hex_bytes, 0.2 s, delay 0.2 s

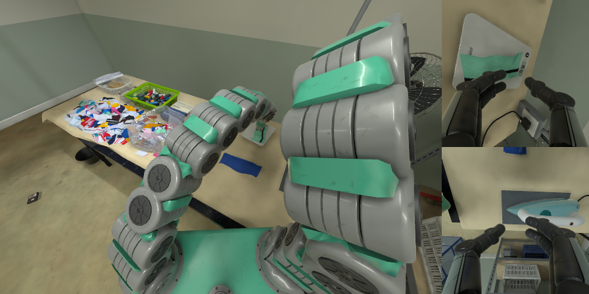R 385 506 357, 0 100 0, 40 0 92, 33, tips 0 -26 146, 12 25 147, -12 25 147. L 253 618 719, 19 79 59, 24 -62 75, 30, tips 0 24 145, 12 -23 146, -12 -23 147. Camera 747, 0 77 64, 100 0 0

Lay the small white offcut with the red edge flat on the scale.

800800800800800800BCB8008008008008008008008008008C378A78B82D82179EBF7800800800800800800800800800
